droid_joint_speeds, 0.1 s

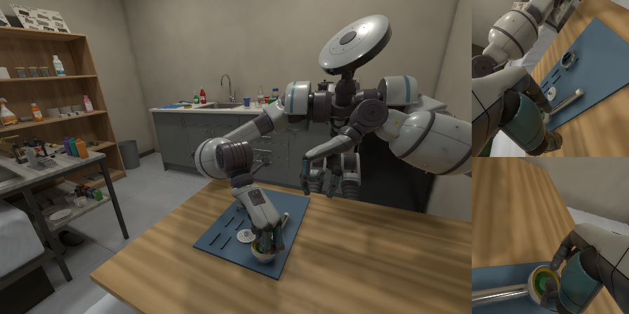R joints 87 51 -44 111 71 -74 1, 741 -190 55, 0 0 -100, 70 71 -1, 6, tips 24 39 134, 26 78 136, 9 54 93. L joints 104 34 -63 136 57 -77 0, 568 -70 141, 47 1 -88, -8 100 -3, 25, tips 21 -27 153, 22 -89 155, 8 -54 93. Torso joints 286. Camera 1176 -66 485, -86 -37 -36, -37 93 -7

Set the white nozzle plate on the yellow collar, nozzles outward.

[-0.34, 0.45, 0.18, 0.53, -0.60, -0.01, 1.29, 0.95, 0.000, 0.000, 0.000, 0.000, 0.000, 0.000, 0.000, 0.000, 0.000, -0.01, 0.01, 0.00, -0.01, 0.00, 0.01, -0.01, 0.79, 0.000, 0.000, 0.000, 0.000, 0.000, 0.000, 0.000, 0.000, 0.000, 0.000]
